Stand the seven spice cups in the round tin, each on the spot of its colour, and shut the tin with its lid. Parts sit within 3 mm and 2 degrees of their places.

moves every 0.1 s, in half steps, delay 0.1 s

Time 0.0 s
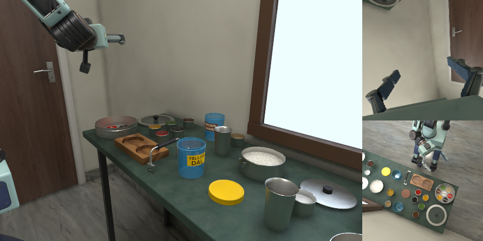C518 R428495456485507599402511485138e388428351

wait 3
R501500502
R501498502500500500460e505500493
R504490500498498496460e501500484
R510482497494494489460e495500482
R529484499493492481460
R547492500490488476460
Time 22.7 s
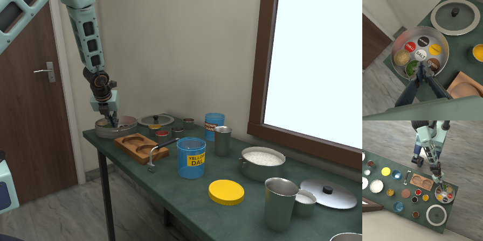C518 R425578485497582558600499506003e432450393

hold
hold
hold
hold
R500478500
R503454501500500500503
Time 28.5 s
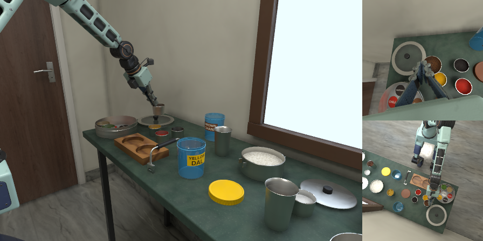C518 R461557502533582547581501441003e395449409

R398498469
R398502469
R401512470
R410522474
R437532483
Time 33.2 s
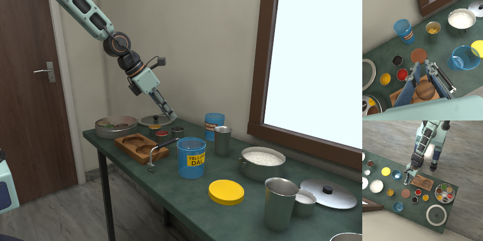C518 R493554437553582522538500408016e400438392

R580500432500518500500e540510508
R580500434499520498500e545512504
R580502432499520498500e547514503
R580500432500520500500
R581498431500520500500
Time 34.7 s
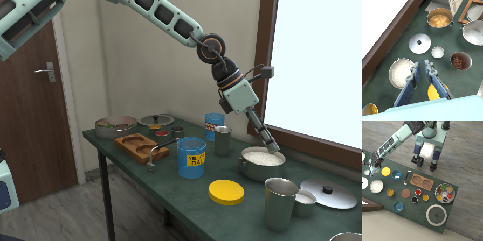C518 R562560379556582490482500402016e446461393

R561548448499516498500
R541552465499512498500
R520546483501508497500
R506530495
R502512499500502500500
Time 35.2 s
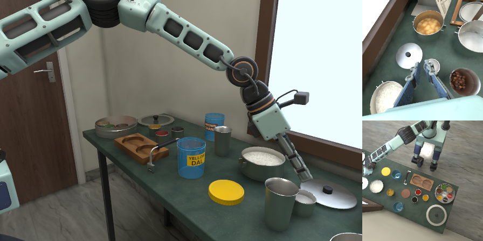C518 R572571371555582484472500404016e456474393

R500504500
hold
hold
hold
hold
R498512501
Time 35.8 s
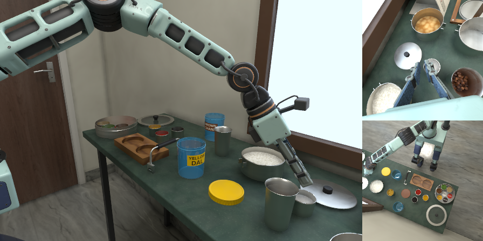C518 R572572371554582484472500404016e457475393

R496522502
R498526501
R498524501
R500520500
R500512500
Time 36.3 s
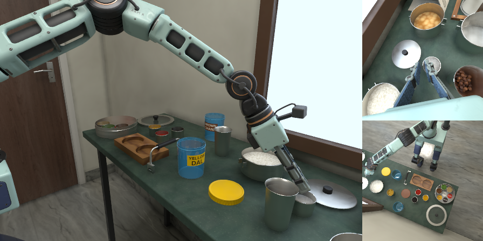C518 R572578371554582484472500404016e458477394

R500504500
hold
R500500500500500500484
hold
hold
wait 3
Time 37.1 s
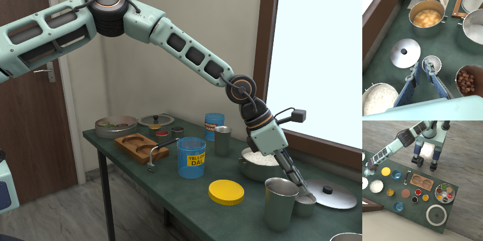C518 R572579371554582484472500404004e458478394

hold
hold
hold
hold
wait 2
R500476500500496500500
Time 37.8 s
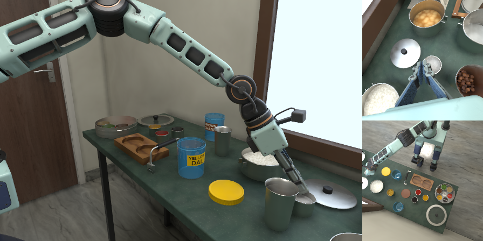C518 R572579371554582484472500404003e458478393

R497448504500492500500
R488420511500490500500e469448493
R475412522500488500500e457438495
R460414536500484500500e444432497
R445428546498484501500e437434501
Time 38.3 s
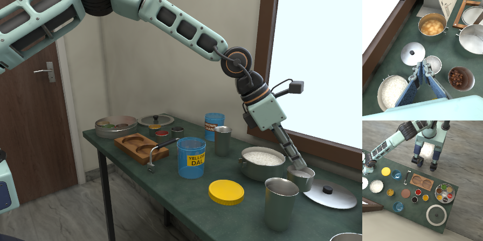C518 R566559376556582490483500402003e449463391

R435444556498484501500e432438504
R428456565500484500500e430444505
R422468567500482500500e430450505
R420476571501482502500
R420486571499484503500
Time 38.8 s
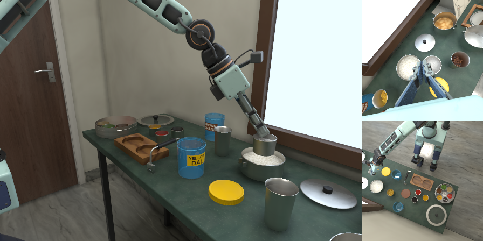C518 R546548393558582500499500400003e429447391

R421490570498484501500
R420494571500484500500
R419496569501484502500
R419500569501482502500
R421502570500482500500
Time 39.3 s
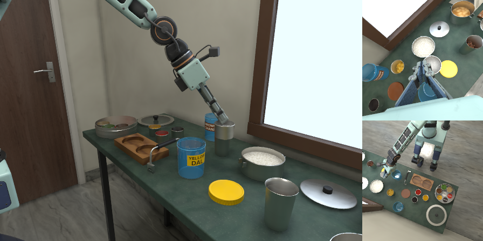C518 R523546413557582509515500401003e412440391

R420502571500484500500
R418502572500484500500
R420502571499482503500
R418502572499482503500
R418502572500482500500
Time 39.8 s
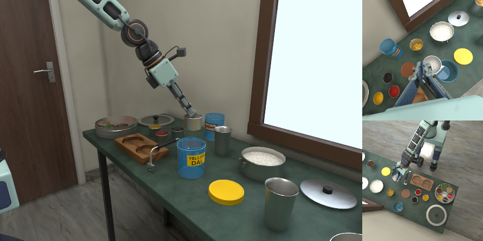C518 R499547434554582518533500405003e398437391

R418502572500482500500
R421502570500484500500
R418502572501484502500
R419502569500482500500
R417502570500482500500
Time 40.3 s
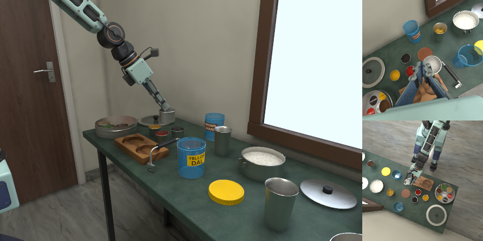C518 R478548451551582526546500411003e386437393

R418502572500482500500
R418502572501482502500
R417504570501482502500
R415504571500482500500
R418504572500482500500
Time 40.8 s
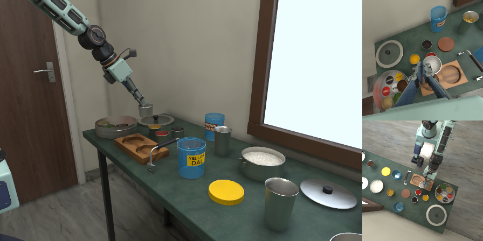C518 R456548471546582534560500420003e375439395

R420506571500482500500
R419510569503482501500
R418512567503484501500e467520519
R420516568500484500500
R419522569500482500500
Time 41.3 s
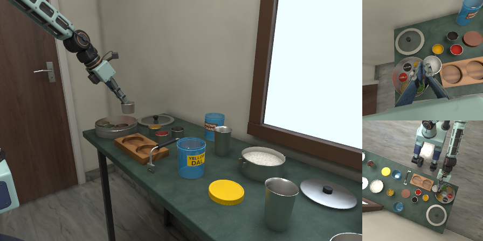C518 R433551489540582541572500430003e366445400

R422532567500482500500
R429540559500484500500
R451546541501488502500
R475544522503490501500
R494530505
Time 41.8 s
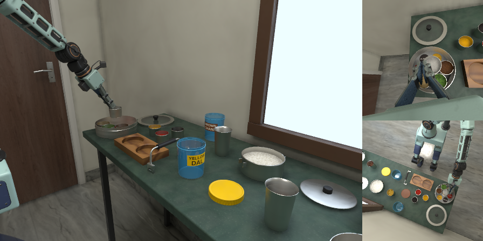C518 R418562503534582546580500440003e363452408

R498514501
hold
R502500499
hold
hold
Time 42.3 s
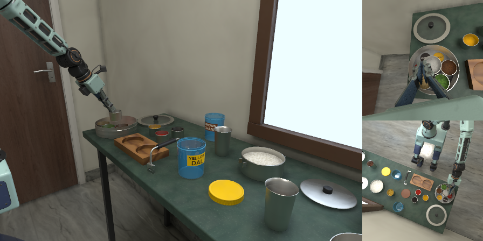C518 R418564503534582547581501441003e363453409

hold
R500506500
R502514499
R502528499
R500540500
R500544500
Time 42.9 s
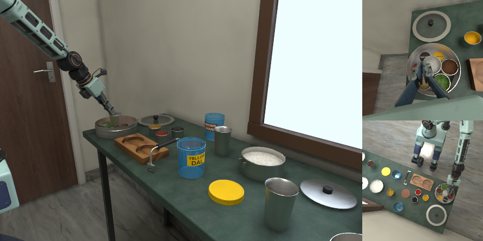C518 R418570503534582546581500441003e364455412

R500542500
R502532499
R500520500
R499510498
R500504500498500501510
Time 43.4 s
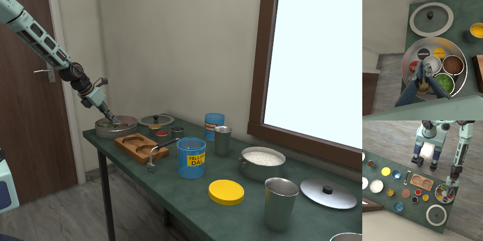C518 R418578503534582547581501441003e365459416

R500502500498500501507
hold
hold
hold
hold
R500478500
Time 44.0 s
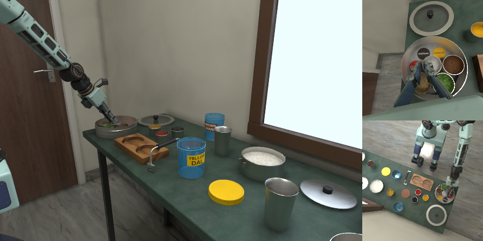C518 R418578503533582546581500441013e365459416

R502456499500500500503
R511444494500498500500
R526444493500496500500
R553456486500494500500
R578470477500492500500
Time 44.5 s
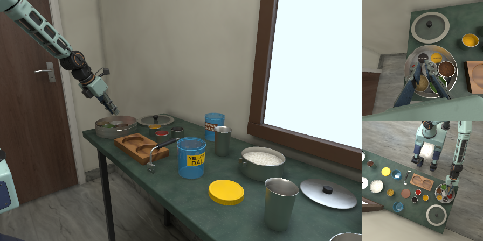C518 R424565501532582547582500443016e371450409

R594486474500492500500
R593498474500492500500
R592504473500490500500
R594508472500490500500
R592514473500490500500
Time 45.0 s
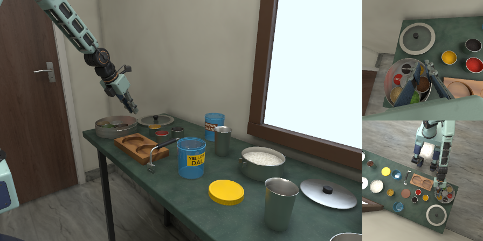C518 R449564494528582550587500451016e400445404

R582524476500492500500
R561530482501494502500
R535534489501496502500
R515526494500498500500
R502512499
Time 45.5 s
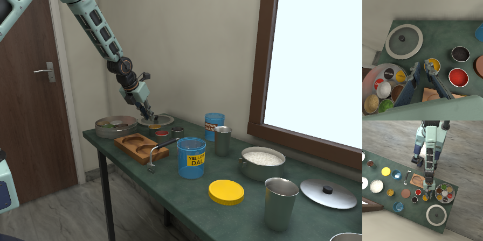C518 R463571490525582552590500456016e419449402

R500504500
hold
hold
hold
R500512500
R500524500
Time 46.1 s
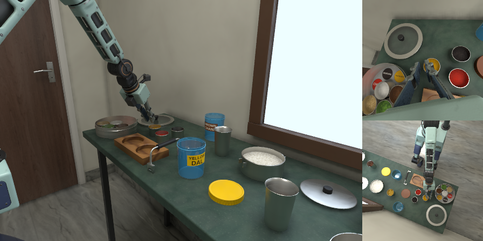C518 R463572490525582552590500456016e419450403

R500528500
R500524500
R499520498
R500512500
hold
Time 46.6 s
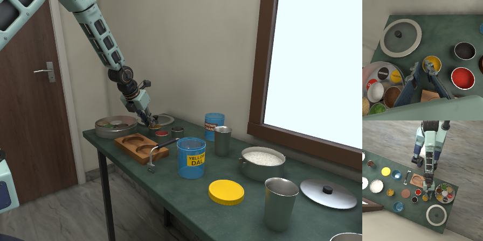C518 R463578490525582551590500456016e421453405

hold
R500500500500500500484
hold
hold
hold
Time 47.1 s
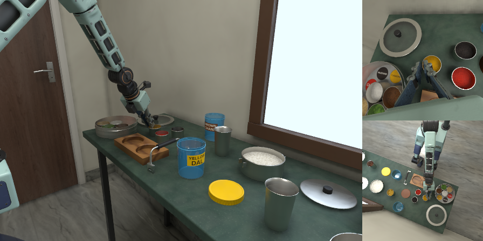C518 R463579490525582552590500456004e421453405

hold
hold
hold
hold
R500480500500502500500
R498458501500504500500
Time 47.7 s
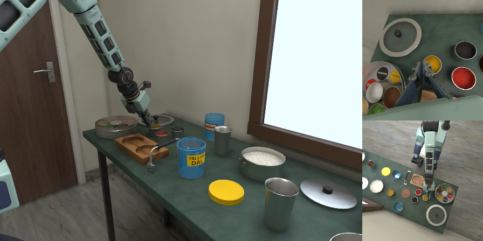C518 R463577490525582551589501455003e421452405

R488436506500506500500
R474426516500508500500
R452432525499510498500
R433450535499510498500
R420468541499510498500
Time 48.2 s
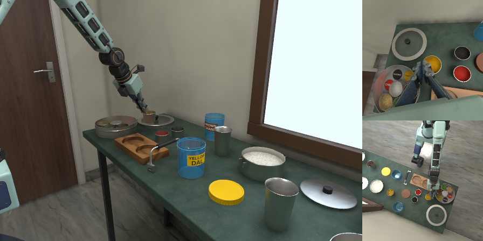C518 R453561495529582549586500449003e400445404

R418484542500510500500
R420498541502510499500
R425510539502508499500
R449522527500506500500
R473528514500504500500
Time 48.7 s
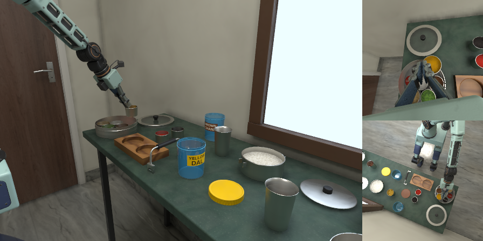C518 R433561505533582546581500441003e377450411

R491524505
R498512501
hold
R500502500
hold
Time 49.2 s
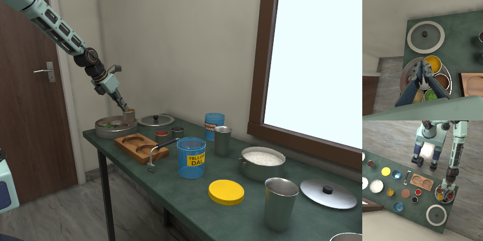C518 R432565506534582546581500441003e377452413

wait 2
R500506500
R502514499
R502528499
R500540500
R497546499
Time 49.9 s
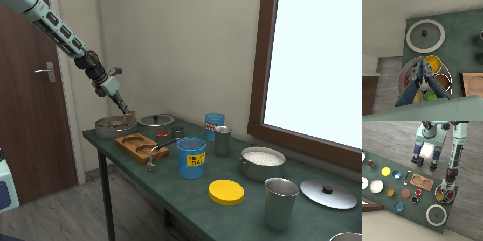C518 R433569506534582546580500441003e377455416

R499542498
R500530500
R500520500
R500510500
R500506500500500500510
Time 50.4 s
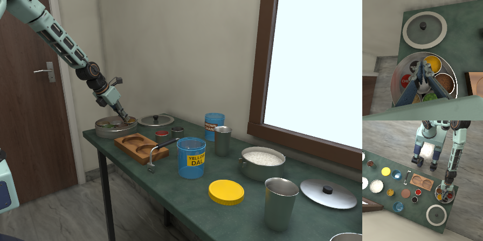C518 R432578506534582546581500441003e378459419

R500502500500500500507
hold
hold
hold
hold
R500476500
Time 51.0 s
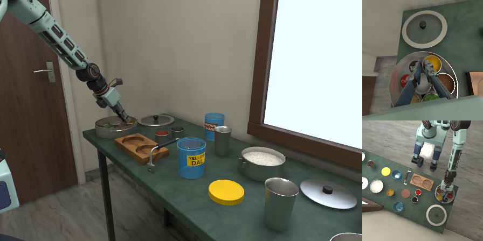C518 R432578506534582546581500441013e378459420

R502454499500500500503
R512440494500498500500
R531440486500496500500
R560452476500492500500
R581468465500490500500
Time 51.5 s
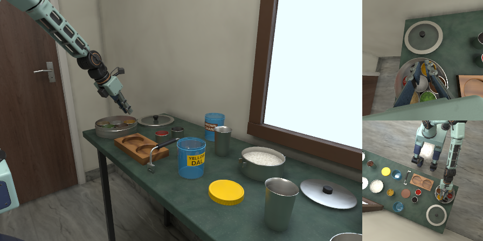C518 R439564503532582548582500443016e385450411

R590482460498490501500
R592490461500488500500
R594496460500488500500
R593500458500488500500
R593504458500488500500
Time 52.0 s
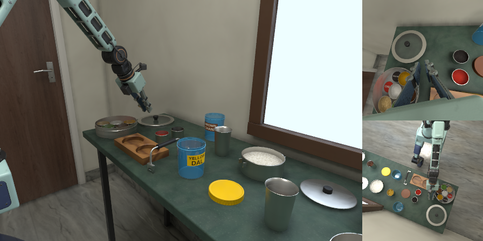C518 R464561492527582551588500453016e413445400

R595510457501488502500
R592522459501488502500
R586530462500490500500
R557538475500492500500
R531540486
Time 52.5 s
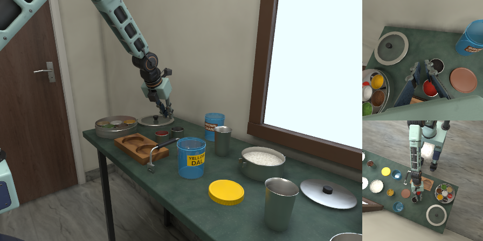C518 R487569482521582553593500463016e439452389

R512528494500498500500
R502514499
hold
hold
hold
